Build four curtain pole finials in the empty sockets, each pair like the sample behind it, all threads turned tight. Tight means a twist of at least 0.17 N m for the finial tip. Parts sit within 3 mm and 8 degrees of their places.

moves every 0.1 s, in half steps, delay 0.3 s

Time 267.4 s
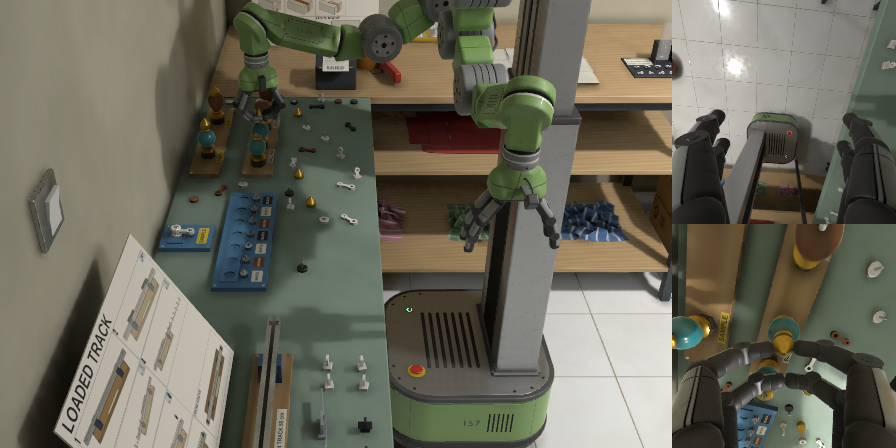C533 R452728710501600500599499512017t519483631i518517631m482509628r482492628e525680724 L577701542500600500400500493126t518574647i518426647m482426647r482574647e571664615

R488500516500624502500i500496498m500501500r500499500
R492500518500624502500t500504498i500494497m500498499r500502499
R494500520500626500500t500505498i500491496m500495498r500505498
R498500520500626500500t500506497i500490495m500494497r500506497
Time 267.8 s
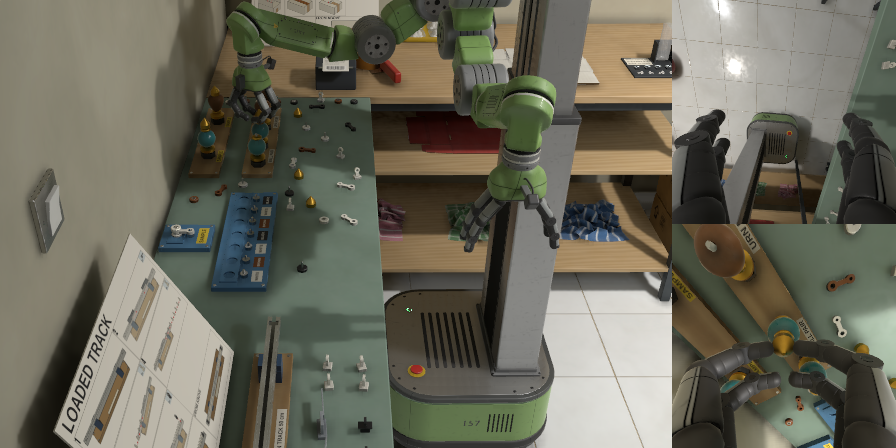C533 R448728711501600500571499430018t518483630i518517631m482513629r482488629e522681725 L577701542500600500400500493126t518574647i518426647m482426647r482574647e571664615

R504500522500624500500
R508500520500624500500i500491496m500498499r500502499
R512500518500624500500t500505498m500500501r500500501
R516500516500624502500i500493497m500502501r500499501
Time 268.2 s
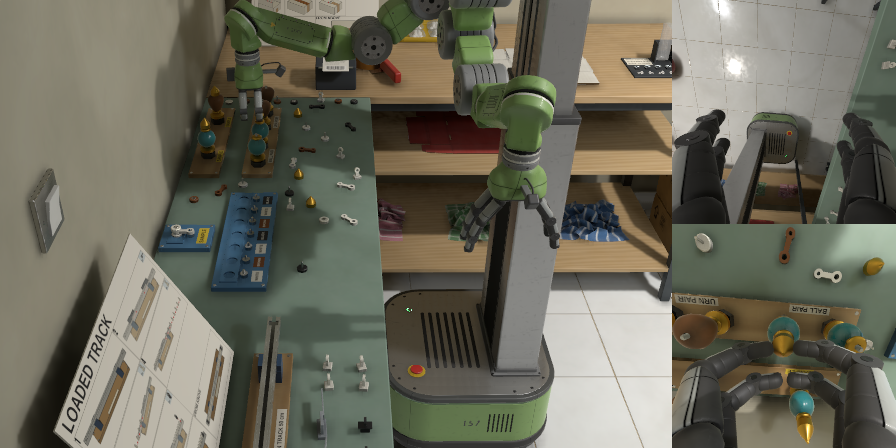C533 R447728715500600500489500401018t518483630i518516631m482508627r482492627e522683726 L577701542500600500400500493126t518574647i518426647m482426647r482574647e571664615

R518500514500626502500t500504498i500494497m500502501r500498501
R520500510500626500500t500503498i500495498m500503501r500497501
R522500504500624500500t500502499i500496499m500503502r500496502
R518500502500596500500t500501500i500498500m500501501r500499501
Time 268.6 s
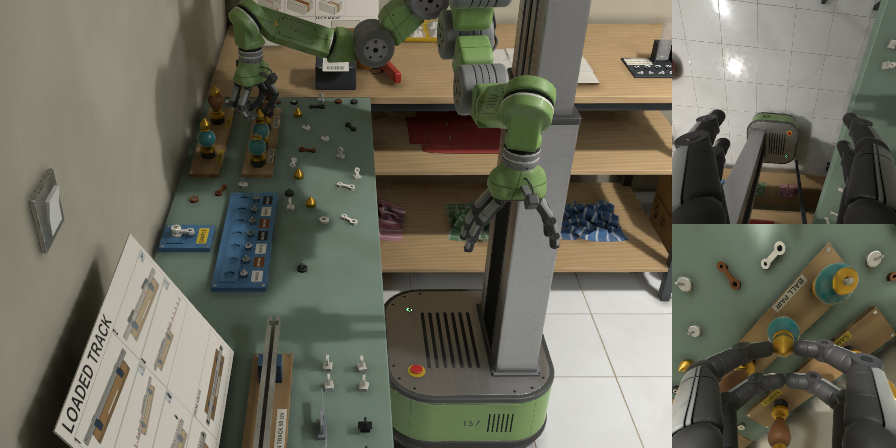C533 R449728718499600499416499446017t518483631i518517631m482508628r482493627e524685728 L577701542500600500400500493126t518574647i518426647m482426647r482574647e571664615

R510500500500550500500t500500501i500499500m500499499r500502499
Rt500499500i500501500m500499499r500502499
R502500502500502500500t500498500i500502500m500500499r500500499
Rt500497500i500503500m500502500r500498500
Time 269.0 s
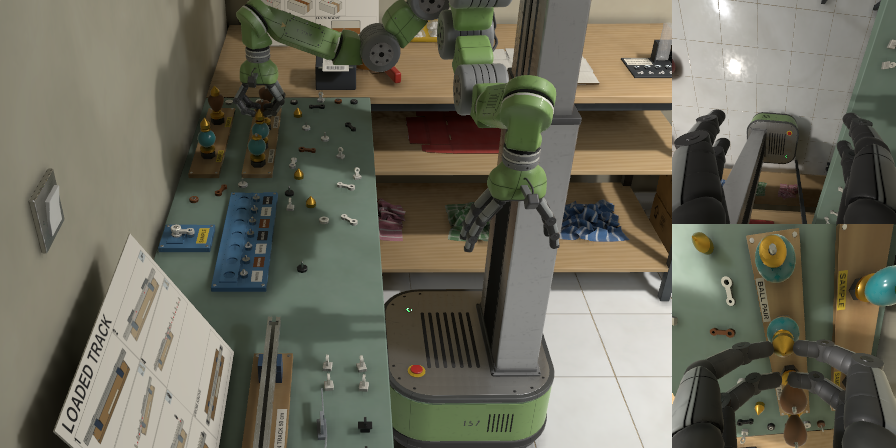C533 R453728719499600500402499520018t518483631i518517631m482511629r482490629e527687728 L577701542500600500400500493126t518574647i518426647m482426647r482574647e571664615

Rt500497500i500503500m500503500r500497500
Rt500495499i500507499m500510501r500489501
Rt500497500i500505500m500510502r500489502
Ri500502500r500490502
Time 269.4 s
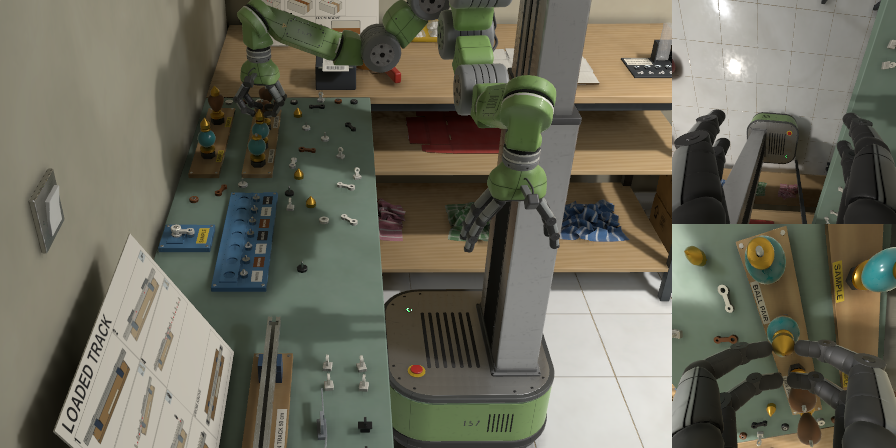C533 R453728719499600500402499522023t518480631i518519631m482511628r482490628e527687728 L577701542500600500400500493126t518574647i518426647m482426647r482574647e571664615

Rm500505502
hold
Rt500501500r500499501
R496498500500472500500
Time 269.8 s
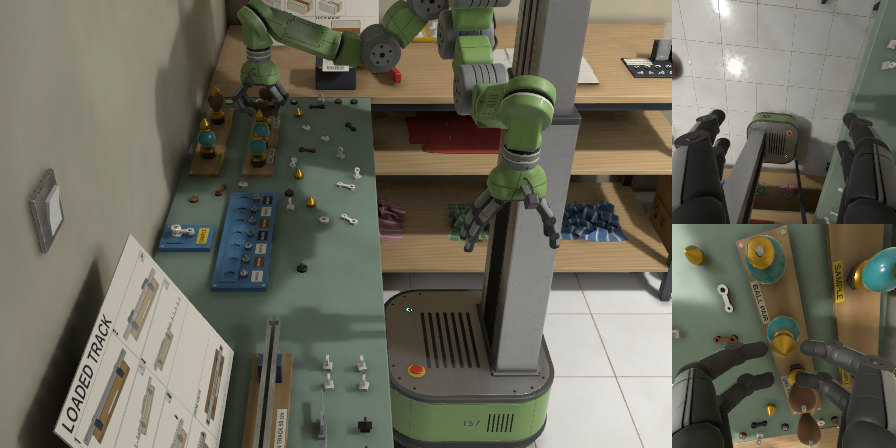C533 R453728719499600500402499522031t518477631i518524631m482521630r482479630e527687728 L577701542500600500400500493126t518574647i518426647m482426647r482574647e571664615

R488498500500426500500
R484498500500390500500
R484500496500378500500
R486500492500376500500
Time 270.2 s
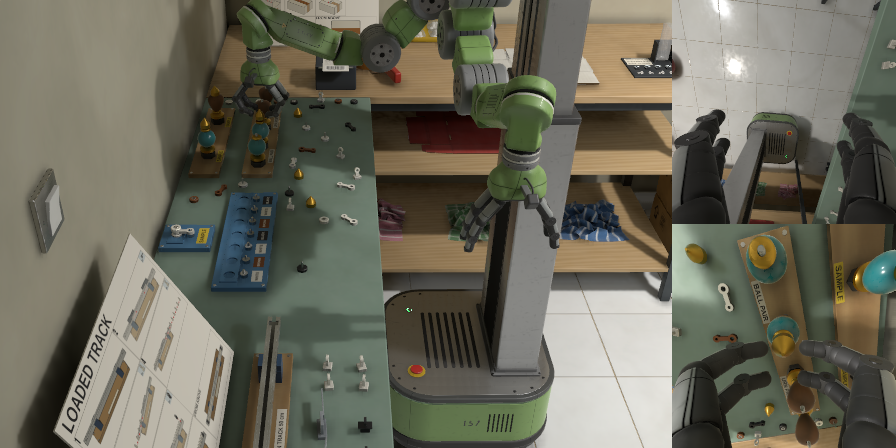C533 R452728719499600500400499508029t518478631i518523631m482522631r482478631e526687728 L577701542500600500400500493126t518574647i518426647m482426647r482574647e571664615

R488498490500376500500
R492498488500374500500
R494498484500374500500
R500500482500376500500
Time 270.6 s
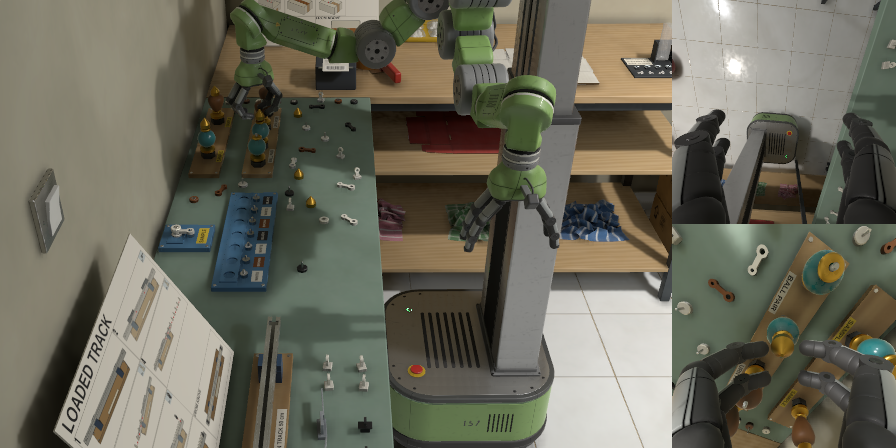C533 R448728718500600500430500429029t518478631i518523631m482522631r482478631e523684727 L577701542500600500400500493126t518574647i518426647m482426647r482574647e571664615

R502498482498376500500
R508498484498376500500
R510498486500376500500
R514500488500376502500
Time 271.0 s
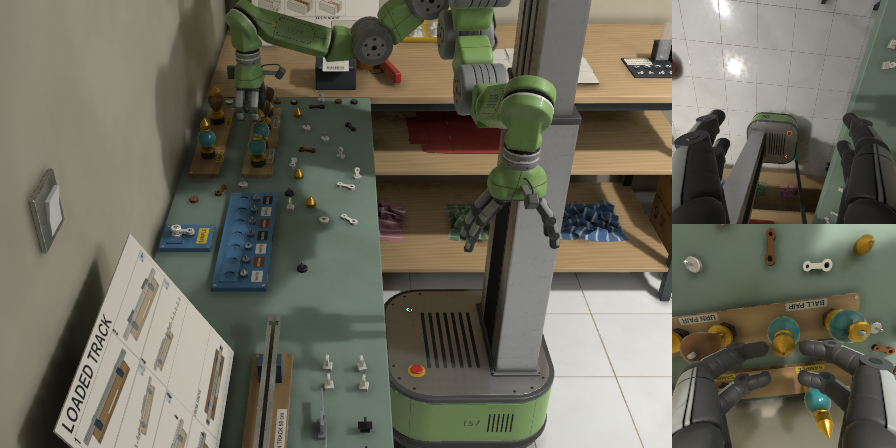C533 R447728714500600500513500401029t518478631i518523631m482522631r482478631e522682726 L577701542500600500400500493126t518574647i518426647m482426647r482574647e571664615

R518500490500376500500
R520498494500376500500
R520498498500374500500
R520498504498376500500
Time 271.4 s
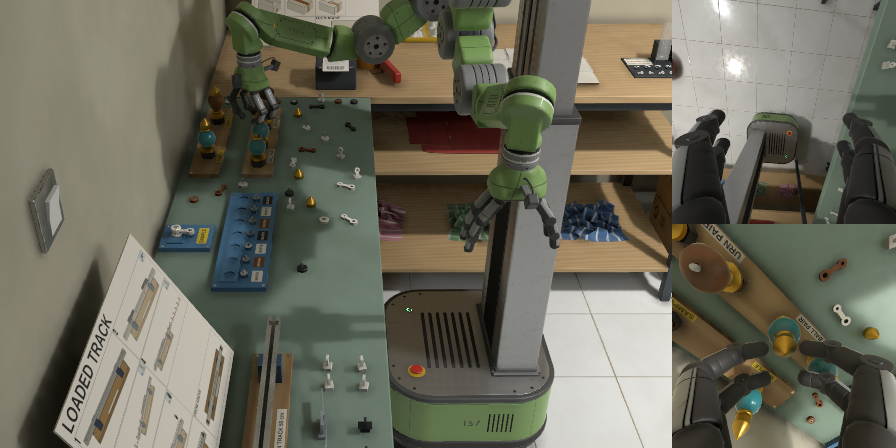C533 R449728711501600500585499448029t518478631i518523631m482522631r482478631e524681725 L577701542500600500400500493126t518574647i518426647m482426647r482574647e571664615

R520500508500376500500
R518500512500376500500
R516500514500374500500
R512498516500376500500
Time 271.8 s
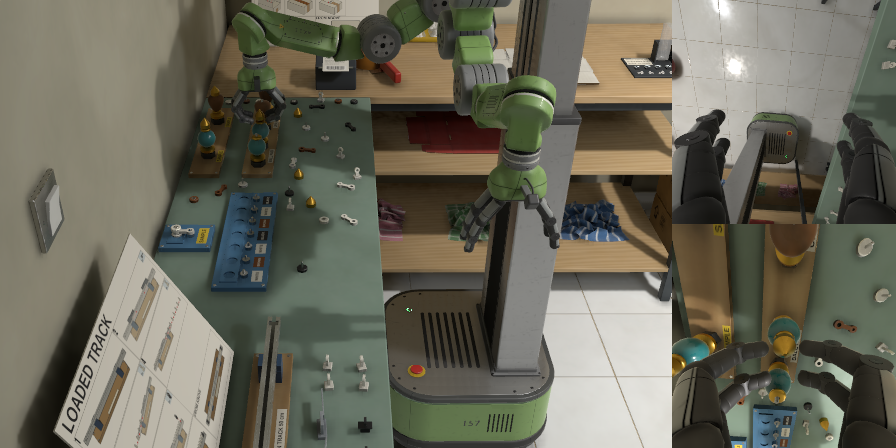C533 R453728710501600500594499534029t518478631i518523631m482522631r482478631e528680725 L577701542500600500400500493126t518574647i518426647m482426647r482574647e571664615

R510498518500376500500
R506498516500402500500e508496506
R502500510500450500500e502500504
R502500504e500502500
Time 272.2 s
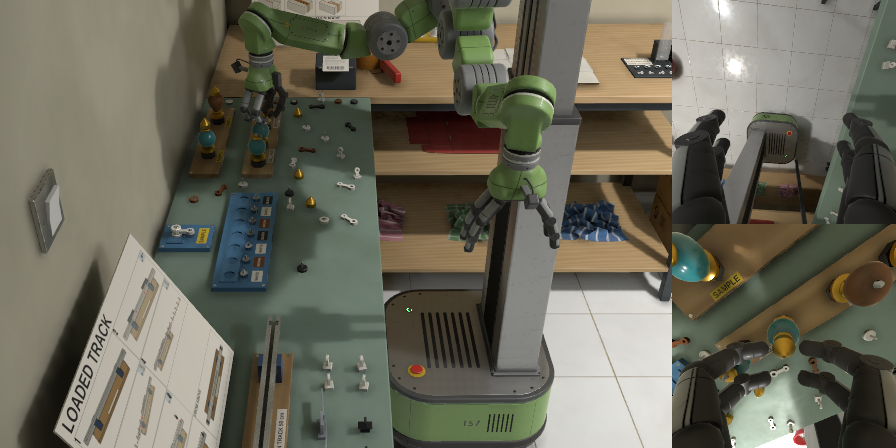C533 R456728713500600501542499591029t518478631i518523631m482522631r482478631e530679726 L577701542500600500400500493126t518574647i518426647m482426647r482574647e571664615

Re500500500
R502498502
hold
hold
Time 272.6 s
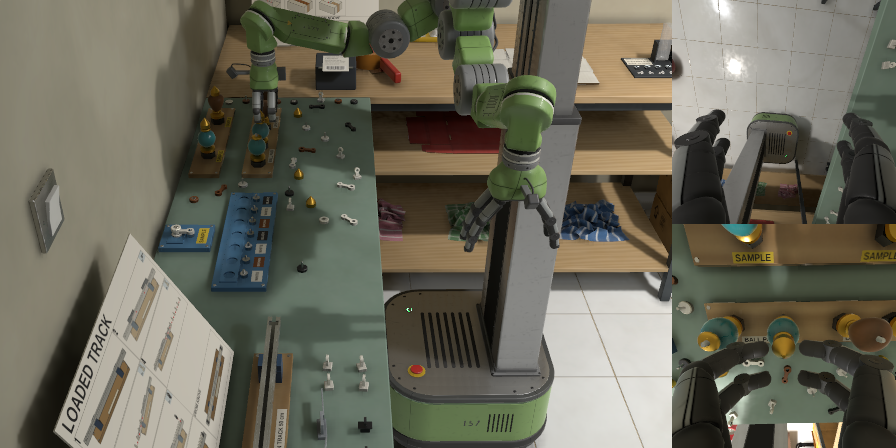C533 R456728715500600501499499600029t518478631i518523631m482522631r482478631e531678727 L577701542500600500400500493126t518574647i518426647m482426647r482574647e571664615

R502498502
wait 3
Rt500505500i500495500m500495500r500505500
hold
Ri500495500m500495500r500505500
Rt500503500i500495500m500495500r500505500
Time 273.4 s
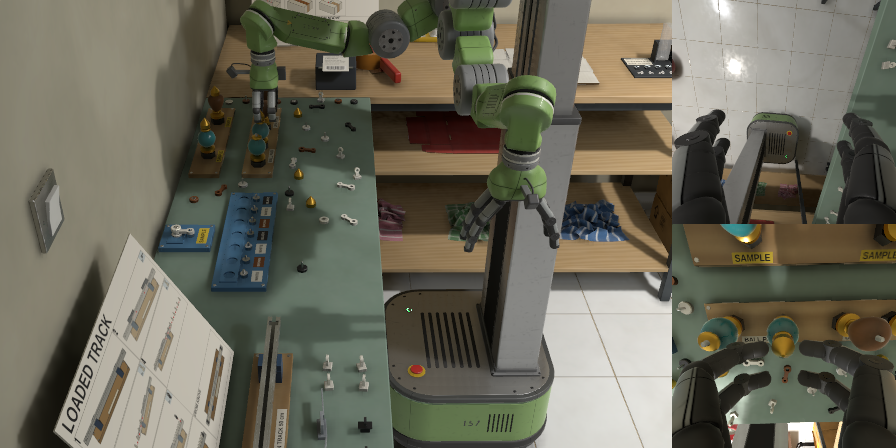C533 R456728715500600501499499600028t518479631i518522631m482522631r482478631e531678727 L577701542500600500400500493126t518574647i518426647m482426647r482574647e571664615

Rt500499499i500498499m500498499r500502499
Rt500501498i500495497m500496497r500504497
R502500498500526500500
R500500492500574500500t500504498i500494497m500496498r500504498
